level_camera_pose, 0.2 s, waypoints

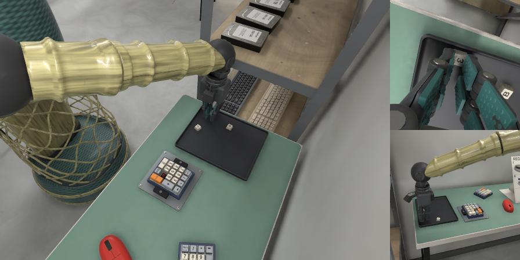R 76 629 528, 0 100 0, 89 0 -46, 14. Camera 658, 3 81 58, 100 -3 0
R519657382500600500589500454014

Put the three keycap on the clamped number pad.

R519656382500600500589500454000
